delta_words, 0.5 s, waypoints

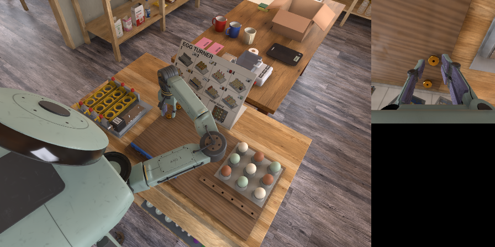R -42 932 768, 0 100 0, -91 0 41, 39. Base. Camera 985, 3 80 60, 100 -4 0

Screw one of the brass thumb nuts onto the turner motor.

R left 1 down 20 away 1 tipaway 0 B500500500
